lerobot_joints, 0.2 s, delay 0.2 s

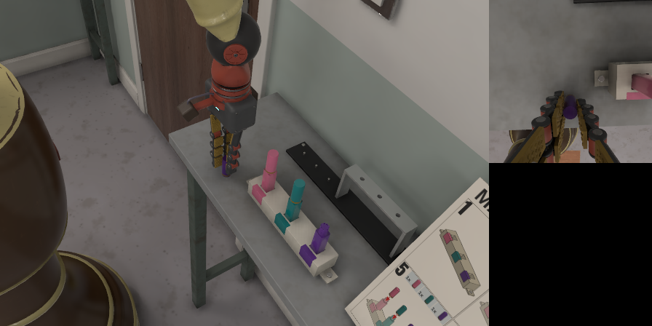R joints 31 18 38 99 0 25 -28, 456 -254 40, 0 0 -100, -6 -100 0, 16. Torso joints 261. Base. Camera 92 -730 729, 43 50 -76, 81 -59 7
{"j1.pos": 30.9, "j2.pos": 17.6, "j3.pos": 38.4, "j4.pos": 98.8, "j5.pos": -0.1, "j6.pos": 24.7, "j7.pos": -27.5, "grip.pos": 12, "t1.pos": 260.8, "forward.pos": 0.0, "left.pos": 0.0, "turn_left.pos": 0.0}

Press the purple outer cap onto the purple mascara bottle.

{"j1.pos": 32.1, "j2.pos": 12.6, "j3.pos": 35.0, "j4.pos": 100.2, "j5.pos": 0.0, "j6.pos": 31.7, "j7.pos": -28.8, "grip.pos": 7, "t1.pos": 260.8, "forward.pos": 0.1, "left.pos": -0.2, "turn_left.pos": 0.0}
